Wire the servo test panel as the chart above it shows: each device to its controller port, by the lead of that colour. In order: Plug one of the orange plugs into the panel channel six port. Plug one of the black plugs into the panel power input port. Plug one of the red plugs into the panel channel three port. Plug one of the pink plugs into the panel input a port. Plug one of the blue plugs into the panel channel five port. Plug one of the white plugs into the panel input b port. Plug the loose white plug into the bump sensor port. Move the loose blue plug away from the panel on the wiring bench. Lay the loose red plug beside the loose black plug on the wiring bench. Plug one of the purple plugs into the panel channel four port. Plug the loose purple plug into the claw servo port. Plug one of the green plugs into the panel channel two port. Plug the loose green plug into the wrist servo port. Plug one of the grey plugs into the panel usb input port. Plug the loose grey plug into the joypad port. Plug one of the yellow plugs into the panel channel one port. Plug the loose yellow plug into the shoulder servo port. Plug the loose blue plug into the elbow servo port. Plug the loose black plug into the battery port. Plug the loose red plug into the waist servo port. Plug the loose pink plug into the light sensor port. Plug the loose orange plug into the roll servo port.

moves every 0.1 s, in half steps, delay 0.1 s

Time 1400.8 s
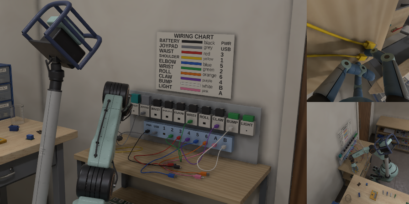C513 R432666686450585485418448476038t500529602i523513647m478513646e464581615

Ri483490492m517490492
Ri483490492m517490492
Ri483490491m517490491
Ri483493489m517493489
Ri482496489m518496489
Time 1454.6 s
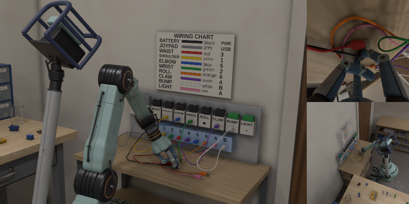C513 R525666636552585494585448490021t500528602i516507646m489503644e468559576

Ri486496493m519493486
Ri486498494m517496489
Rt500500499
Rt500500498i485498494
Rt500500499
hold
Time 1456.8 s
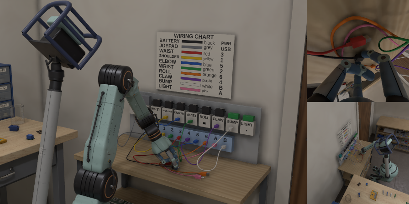C513 R525666636552585494585448490029t500528602i516510646m481510647e468559577

R499500502
R493500502i502501500
R489500504
R488498505500502500500
R490500505
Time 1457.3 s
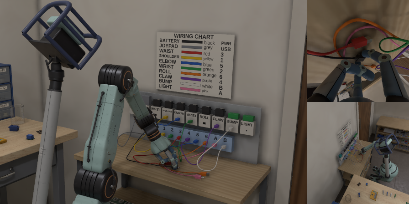C513 R523666636552585494585448490031t500528602i518510646m481510647e468559577

R495500503
hold
hold
hold
hold
R500500497500496500500
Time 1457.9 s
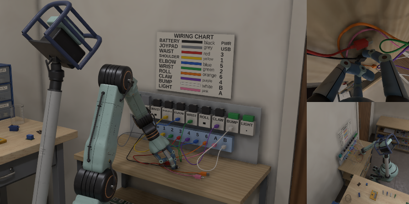C513 R522666637552585493585448489031t500528602i518511646m481510647e468559577

R500502494500492500500
hold
hold
hold
Rm501500500
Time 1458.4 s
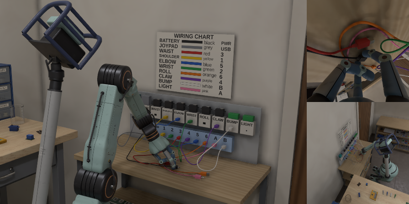C513 R522666636552585495585448492031t500528602i518511646m481510647e467558576

Ri492495501m509496500
Ri483490491m517491491
Rm517490491
Ri484490490m514491491
Ri483493490
Ri481496489
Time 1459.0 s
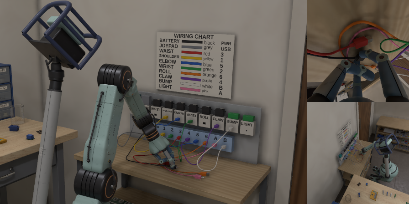C513 R522666636552585495585448492021t500528602i513503644m487504644e467558576

Rm514496493
Rt500500499i482498490
Rt500500498
hold
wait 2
R500492500
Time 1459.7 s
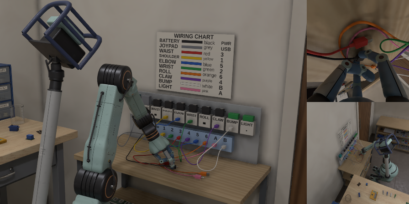C513 R522666636552585495585448492021t500528600i512503643m486504644e467558576

R498478499
R496456499500496500500
R487440500500492503500
R476428498500484506500
R466420494501476508500
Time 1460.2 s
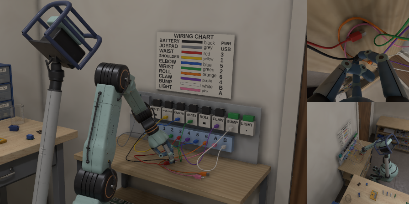C513 R520655636551586498586449496021t500528600i512503643m485502644e463556566

R457416495499470510500
R453420499499468510500
R445428508498464509500
R438440520498460506500
R430454535499458504500
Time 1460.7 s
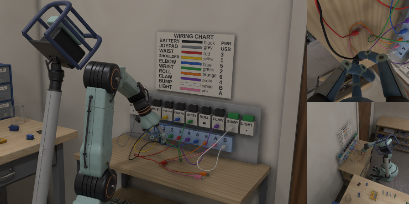C513 R507634636543589512586455523021t500528600i512503643m485502644e459554548

R427466542499456502500
R421470548499452502500
R424472548500454503500
R426472549500454503500
R424472551502454501500
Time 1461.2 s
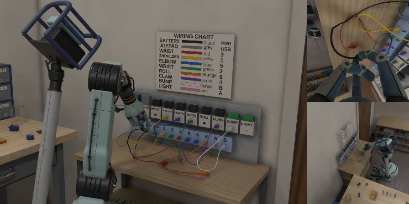C513 R486624648534590528569456557021t500528600i512503643m485502644e464554546

R429474555502456501500
R434478562500462500500
R444486574502472501500
R454492584503480500500
R461496588504488498500
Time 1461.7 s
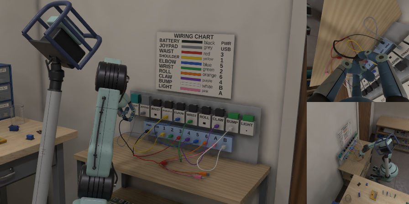C513 R468618666523590537546456577021t500528600i512503643m485502644e466555559

R464498591504492498500
R467500590506492500500
R471500591506494500500
R484504589507498498500
R497510590508502497500
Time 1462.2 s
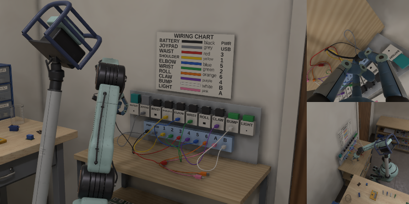C513 R459618690522588542540453579021t500528600i512503643m485502644e461560581

R511514586510508495500
R520518584511510494500
R526520580511510494500
R525520572510510495500
R524520558
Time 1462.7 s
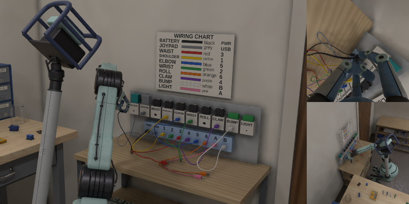C513 R462622713529584546543446572021t500528600i512503643m485502644e458569601

R522520542504504498500
R516516527
R510512516
R505504507
hold
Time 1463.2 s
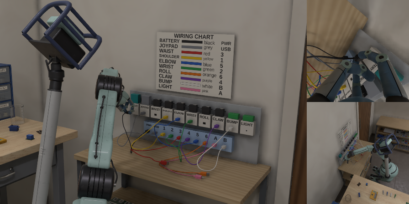C513 R467626723531583547545444569021t500528600i512503643m485502644e457573607

R500500500
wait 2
Ri484494491m517497492
Rt500500501i483494489m519496490
Rt500500502
Ri483497490
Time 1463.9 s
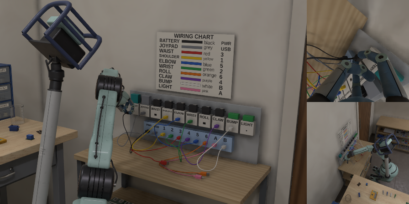C513 R467626723531582548545443569020t500528601i512500642m486501644e457573607

hold
Ri482499490
Rt500500498
hold
hold
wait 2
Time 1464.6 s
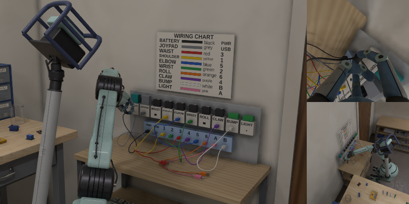C513 R467626723531582548545443569020t500528600i512500642m486500644e457573607

hold
hold
hold
hold
hold
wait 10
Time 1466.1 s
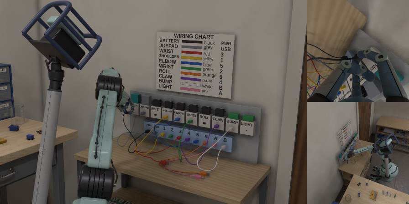C513 R467626723531582548545443569020t500528600i512500642m486500644e457573607

hold
hold
hold
hold
hold
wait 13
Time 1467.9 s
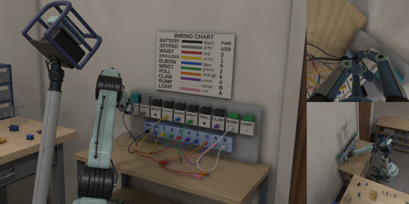C513 R467626723531582548545443569020t500528600i512500642m486500644e457573607

hold
hold
hold
hold
hold
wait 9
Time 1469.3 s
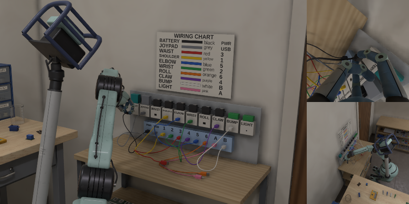C513 R467626723531582548545443569020t500528600i512500642m486500644e457573607

hold
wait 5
R506500508504498498500
R511500515507496495500
R513502519508498494500
R513502519507498495500
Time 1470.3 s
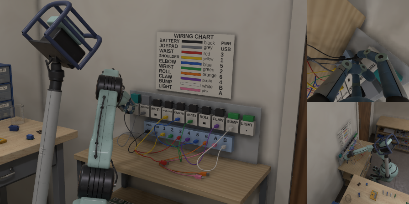C513 R468626725532580551542440568020t500528600i512500642m486500644e458574607

R511500518504498498500
R510498513
R508500512
R505500510
R505500507
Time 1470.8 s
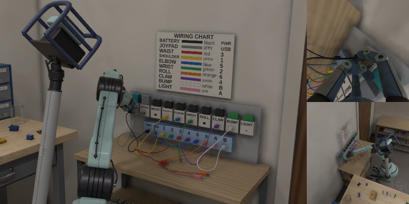C513 R471626729532578553541438567020t500528600i512500641m485498643e458576610

hold
hold
hold
hold
hold
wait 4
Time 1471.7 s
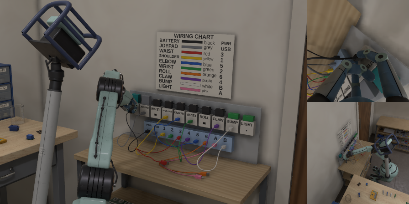C513 R471626729532578553541438567020t500528600i512499641m486498643e458576610

R503504505503500497500
R506504508505498497500
R508502512504500498500
R510502516501504498500
R510504513501502498500
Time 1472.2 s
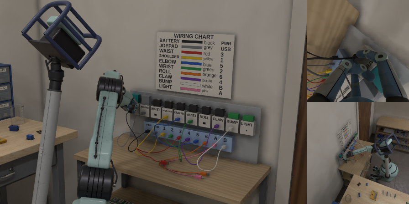C513 R471626731534576555540435565021t500528600i512497640m486494641e458576610

R508504509500498500500
R506504502
R501504498
hold
hold
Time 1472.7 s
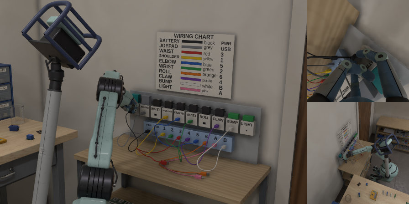C513 R471626730534576555539435565021t500528600i512497640m486495641e458576610

hold
R502502501
R498502499
hold
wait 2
Ri508505499m492505499
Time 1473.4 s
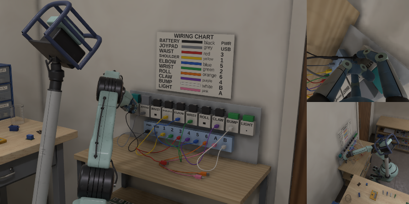C513 R471626730534576555539435565021t500528600i512499641m486496642e458576609

hold
R502502501i508504499
Rt500500501i509505499m492505498
Rt500500502i506506503m496507502
Ri500505504m500507504
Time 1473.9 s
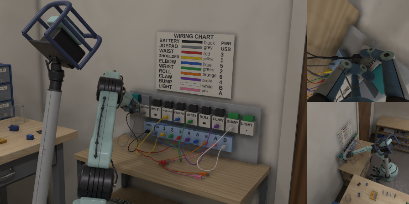C513 R471626730534576555540435565032t500528601i521504639m477502640e458576610

Ri494503503m506505503
Ri494502503m506503503
Ri497502503m504502503
Ri500502503
Rm501501501
